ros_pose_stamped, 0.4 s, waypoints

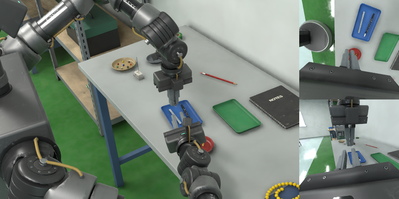R 514 51 164, 26 97 1, 95 -25 17, 15. L 539 132 168, 1 12 -99, 100 -5 0, 5. Camera 97 -921 977, 27 78 -57, 91 -40 -11
right_pose: {position: {x: 0.5138, y: 0.0505, z: 0.1637}, orientation: {x: -0.520, y: -0.477, z: -0.597, w: 0.382}}
right_gripper: {position: 0.0154}
left_pose: {position: {x: 0.5391, y: 0.1325, z: 0.1685}, orientation: {x: -0.723, y: -0.688, z: -0.044, w: 0.042}}
left_gripper: {position: 0.0049}

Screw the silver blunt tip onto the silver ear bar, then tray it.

right_pose: {position: {x: 0.5192, y: 0.0688, z: 0.1641}, orientation: {x: -0.559, y: -0.431, z: -0.562, w: 0.430}}
left_pose: {position: {x: 0.5326, y: 0.1205, z: 0.1757}, orientation: {x: -0.792, y: -0.608, z: -0.050, w: 0.040}}
left_gripper: {position: 0.0048}
